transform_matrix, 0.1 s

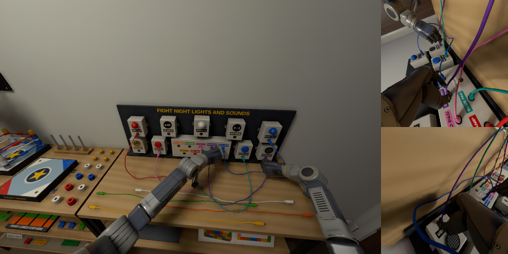R 678 -380 51, 93 -19 -33, 1 87 -50, 7, tips 15 31 124, 15 63 125, 7 43 74, -10 40 65, -21 39 60. L 680 -69 110, 94 0 -34, 0 100 0, 8, tips 15 -30 124, 15 -63 125, 6 -44 74, -10 -40 65, -22 -39 58. Base. Camera 124 6 627, 84 7 -54, 8 -100 0
right matrix: -0.379 0.006 0.925 0.678 -0.459 0.867 -0.194 -0.380 -0.804 -0.498 -0.325 0.051; gripper: 0.007; thumb: 0.015 0.031 0.124; index: 0.015 0.063 0.125; middle: 0.007 0.043 0.074; ring: -0.010 0.040 0.065; little: -0.021 0.039 0.060
left matrix: -0.341 -0.002 0.940 0.680 0.003 1.000 0.003 -0.069 -0.940 0.004 -0.341 0.110; gripper: 0.008; thumb: 0.015 -0.030 0.124; index: 0.015 -0.063 0.125; middle: 0.006 -0.044 0.074; ring: -0.010 -0.040 0.065; little: -0.022 -0.039 0.058
base: 0.000 0.000 0.000

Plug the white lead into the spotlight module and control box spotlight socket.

right matrix: -0.398 0.074 0.915 0.661 -0.409 0.878 -0.249 -0.371 -0.821 -0.473 -0.319 0.062; gripper: 0.008; middle: 0.006 0.044 0.074; ring: -0.010 0.041 0.065
left matrix: -0.388 -0.064 0.920 0.663 -0.039 0.998 0.053 -0.070 -0.921 -0.015 -0.389 0.125; index: 0.015 -0.064 0.125; middle: 0.006 -0.043 0.074; ring: -0.010 -0.040 0.066; little: -0.022 -0.040 0.058
